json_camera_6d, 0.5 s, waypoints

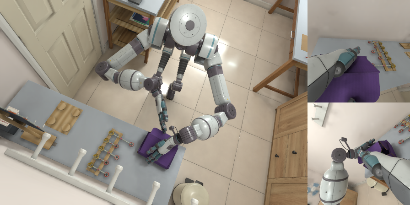R 141 77 1202, 88 45 12, -41 87 -25, 35, tips 72 128 92, 38 177 119, 7 189 126. L -1 246 1207, -59 -14 80, 39 -91 12, 36, tips 72 -128 91, 37 -177 120, 7 -190 125. Base. Camera 1285, 12 -39 -91
{"right": {"position": [0.141, 0.077, 1.202], "rotation": [0.217, -0.176, -0.960, -0.414, 0.874, -0.253], "gripper": 0.035, "thumb": [0.072, 0.128, 0.092], "index": [0.038, 0.177, 0.119], "middle": [0.007, 0.189, 0.126]}, "left": {"position": [-0.001, 0.246, 1.207], "rotation": [-0.710, -0.381, -0.593, 0.387, -0.914, 0.124], "gripper": 0.036, "thumb": [0.072, -0.128, 0.091], "index": [0.037, -0.177, 0.120], "middle": [0.007, -0.190, 0.125]}, "base": [0.000, 0.000, 0.000]}

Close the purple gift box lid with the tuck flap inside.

{"right": {"position": [0.122, 0.115, 1.224], "rotation": [0.214, -0.172, -0.962, -0.416, 0.875, -0.249], "gripper": 0.035, "thumb": [0.072, 0.128, 0.092], "index": [0.038, 0.178, 0.119], "middle": [0.005, 0.190, 0.125]}, "left": {"position": [-0.001, 0.246, 1.209], "rotation": [-0.708, -0.378, -0.596, 0.387, -0.914, 0.120], "gripper": 0.035, "thumb": [0.073, -0.127, 0.091], "index": [0.037, -0.176, 0.120], "middle": [0.005, -0.190, 0.125]}, "base": [0.000, 0.000, 0.000]}
